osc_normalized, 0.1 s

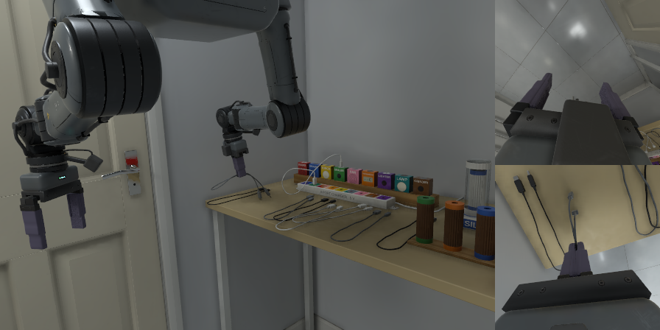R 336 -429 115, -5 -16 -99, -96 28 0, 3. L 160 241 143, 0 0 -100, 50 -87 0, 94. Base. Camera -570 451 375, 69 -70 -18, -72 -70 -6

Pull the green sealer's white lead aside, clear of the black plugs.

[0.007, -0.031, 0.006, 0.000, 0.000, -0.056, 1.00, 0.000, 0.000, 0.000, 0.000, 0.000, 0.000, -1.00, 0.000, 0.000, 0.000]
